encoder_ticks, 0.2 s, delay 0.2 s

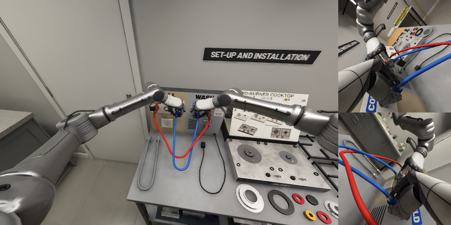R joints 72 49 -72 92 98 -37 -48, 739 -76 1100, 36 12 -92, -2 99 12, 19, tips 15 30 134, 26 66 135, 6 65 135, -11 47 60. L joints 60 38 -50 90 81 -54 -41, 738 46 1100, 32 -11 -94, -2 99 -12, 19, tips 15 -29 135, 27 -63 136, 7 -65 135, -11 -47 60. Torso joints 877. Base. Camera 143 12 1587, 77 11 -63, 14 -99 0
2867,2602,1227,3092,3166,1627,1500,19,15,30,134,26,66,135,6,65,135,-11,47,60,2727,2481,1476,3075,2967,1428,1581,19,15,-29,135,27,-63,136,7,-65,135,-11,-47,60,877,0,0,2048

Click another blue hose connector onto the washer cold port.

2868,2582,1243,3049,3189,1608,1460,4,16,58,125,24,53,130,6,51,129,-11,47,60,2742,2467,1479,3033,2980,1425,1559,4,14,-60,124,23,-48,130,6,-53,130,-11,-46,60,877,0,0,2048
